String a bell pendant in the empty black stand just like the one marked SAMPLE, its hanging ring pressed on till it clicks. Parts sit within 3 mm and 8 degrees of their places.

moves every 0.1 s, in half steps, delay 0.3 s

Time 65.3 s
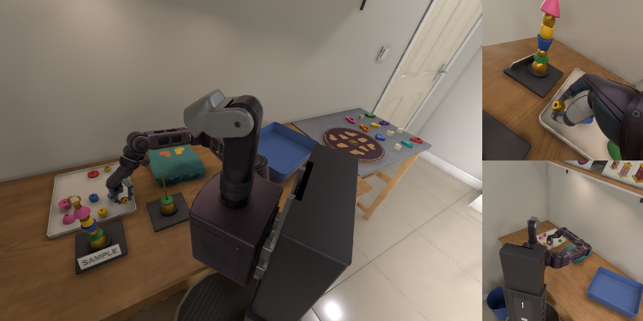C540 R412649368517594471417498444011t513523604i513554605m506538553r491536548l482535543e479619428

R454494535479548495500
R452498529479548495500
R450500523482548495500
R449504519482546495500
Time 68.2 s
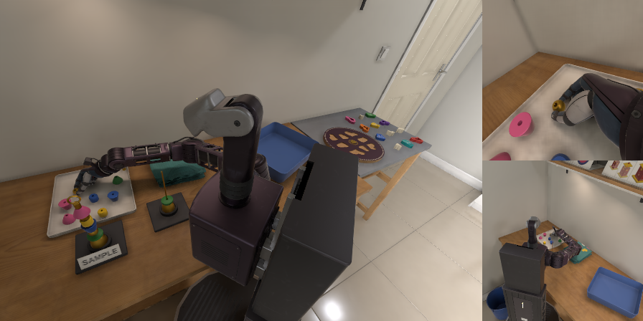C540 R364659382458565436426517565011t513523604i513554605m506538553r491536548l482535543e464628414

Rt499500500i500499500
Rt500498500i500502500
Rt500496500i500504500
Rt500493500i500508500m500500502r500500501l500500501
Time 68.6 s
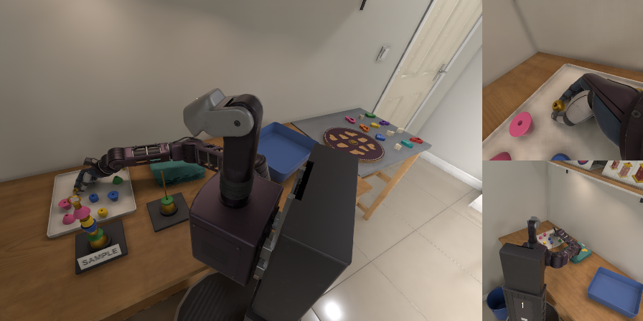C540 R364659382458565436426517565011t513522605i513555605m506538553r491536548l482535543e464628414

Rt500495500m500499505r500498503l500498502
Rt500497500i500504500m500499506r500498505l501497503
Ri500502500m499499506l501498504
Rr500500503l500500503
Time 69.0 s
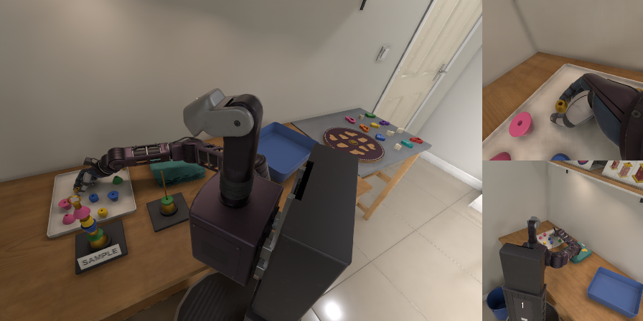C540 R364659382458565436426517565019t512517605i513560605m506538554r491536548l482535544e464628414

Rm500500503r500501503l500500502
Rt500501500r500500502
Rl501500501
Rr500500501l501500501
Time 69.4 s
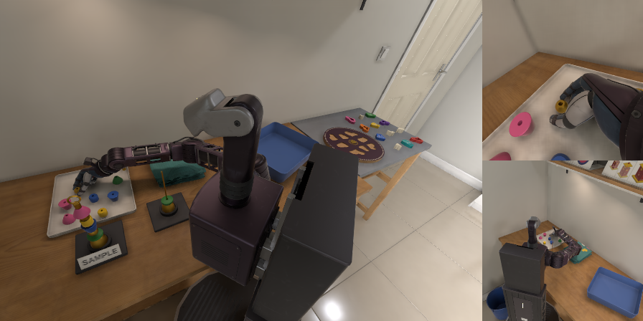C540 R364659382458565436426517565021t512515605i513562605m505536561r491534554l482533548e464628414

hold
Rl500500501
R500500497503500498500
R500498497512500496500i499501500
R500498497521500495500
R500498497527498493500
R502498499529498492500
